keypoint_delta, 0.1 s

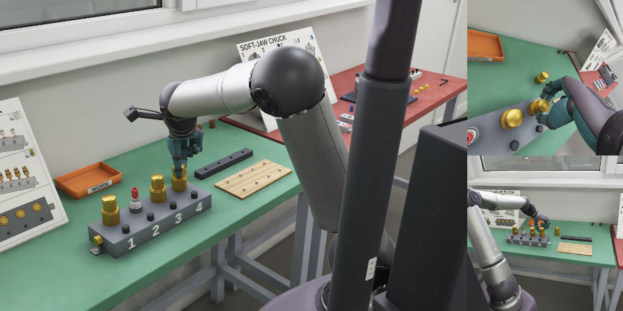R -116 544 1026, 1 100 -1, -1 1 100, 32, tips 15 23 124, 24 71 125, 7 71 125, -10 39 65, -21 39 59. Base. Camera 644, 1 44 90, 100 -2 0

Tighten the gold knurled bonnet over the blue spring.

R500500499526499503474499499t499500500i500500500m500500500r500501500l500500500 B500500500
